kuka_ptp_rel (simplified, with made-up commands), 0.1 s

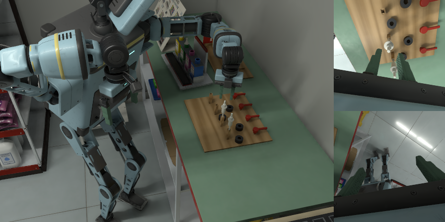R joints 1 137 46 113 -42 88 -131, 356 -244 429, 0 0 -100, 0 -100 0, 110. L joints 104 51 -82 104 88 -95 163, 484 270 189, 0 0 -100, 93 36 0, 34. Torso joints 467. Base. Camera 888 -787 1091, -42 62 -67, 83 56 0

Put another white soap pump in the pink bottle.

L: PTP_REL {A1 -0.97, A2 0.01, A3 -0.27, A4 0.11, A5 -0.83, A6 0.85, A7 0.06}
